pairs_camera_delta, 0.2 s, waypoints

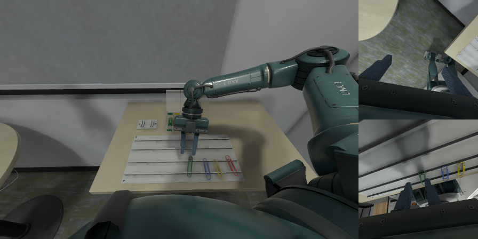R 32 110 457, -8 98 18, 99 10 -9, 28. L -502 -20 121, 0 72 69, 93 -26 27, 110. Base. Head -22 44. Camera 443, 0 -72 -69

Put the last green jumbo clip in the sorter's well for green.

R: position x=+6 y=+22 z=-17 rotation rx=-5.6 ry=+0.7 rz=+1.1 | L: position x=+0 y=+0 z=+1 | base forward=+0 left=+0 turn_left=+0.0 | head pan=+0.1 tilt=+0.0
